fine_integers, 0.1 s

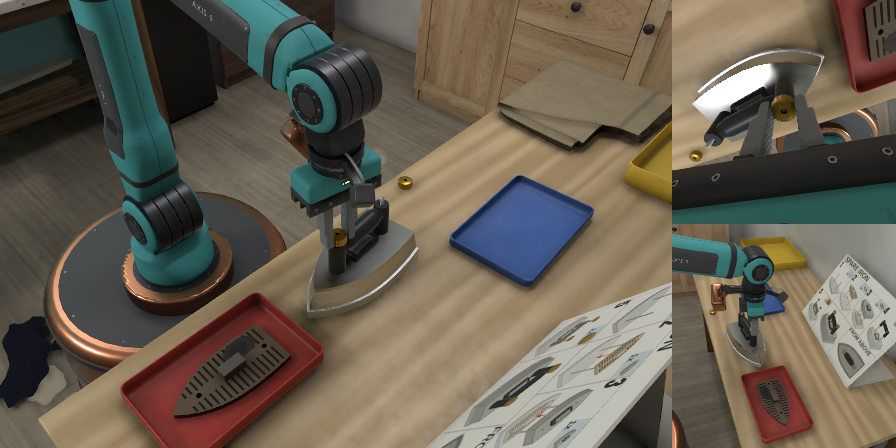R 591 15 121, 0 0 -100, -18 -98 0, 25. Camera 1005 -390 668, -53 51 -68, 70 71 -1
59136,1487,12054,-31252,2814,-22,2453

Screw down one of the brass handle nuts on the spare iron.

59147,1550,12040,-30791,6066,-13,1254
